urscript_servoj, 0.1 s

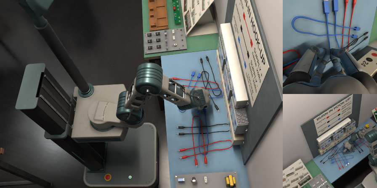R joints 10 -5 19 131 -30 22 -22, 546 108 47, 12 46 -88, 83 43 34, 1, tips 0 -11 156, 9 0 160, 0 9 159, -11 0 156. Torso joints 529. Base. Camera 469 -580 1377, -15 48 -87, 99 3 -16
servoj([0.1714, -0.0953, 0.3289, 2.2795, -0.5302, 0.3873, -0.3795])
rq_move(254)
set_thumb([0.000, -0.011, 0.156])
set_index([0.009, 0.000, 0.160])
set_middle([0.000, 0.009, 0.159])
set_ring([-0.011, 0.000, 0.156])
set_torso([0.529])
set_base([0.000, 0.000, 0.0000])

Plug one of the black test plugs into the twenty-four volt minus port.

servoj([0.1619, -0.0899, 0.2859, 2.3972, -0.4933, 0.2918, -0.3484])
rq_move(255)
set_thumb([0.000, 0.001, 0.149])
set_index([-0.018, 0.000, 0.142])
set_middle([0.000, -0.017, 0.142])
set_ring([0.009, 0.000, 0.144])
set_base([0.000, 0.000, 0.0002])
